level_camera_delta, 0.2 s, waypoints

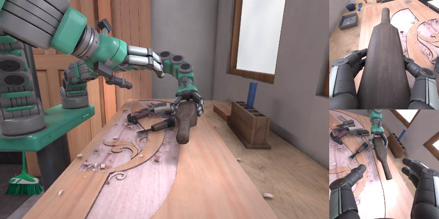R -55 45 464, 56 46 69, 82 -41 -39, 82, tips 0 -51 146, 12 49 147, -12 49 147. L 86 200 686, -5 53 -84, -97 18 17, 64, tips 0 42 145, 12 -39 146, -12 -40 146. Camera 333, 0 26 96, 100 1 0

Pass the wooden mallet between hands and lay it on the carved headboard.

R491490481500505500499t500500500i500500500m500500500 L517521501505495512485t500468492i500526494m500526495
